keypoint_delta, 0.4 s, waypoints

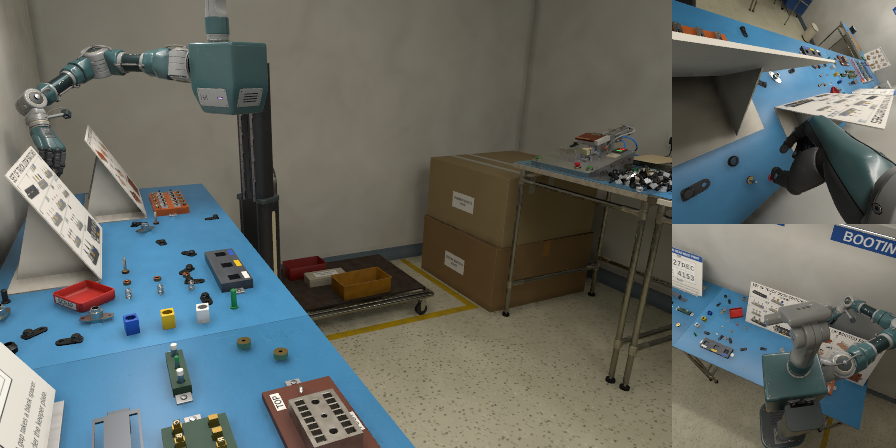R -881 331 1558, -16 99 -2, 82 12 -55, 13, tips 15 27 124, 16 66 125, 6 44 74, -10 41 66, -21 39 59. Base. Camera 1389, 0 30 95, 100 -1 0

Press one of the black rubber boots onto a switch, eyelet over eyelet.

R494529515496499504503500499t500500500i500500500m500500500r500500499l500501500 B500500500
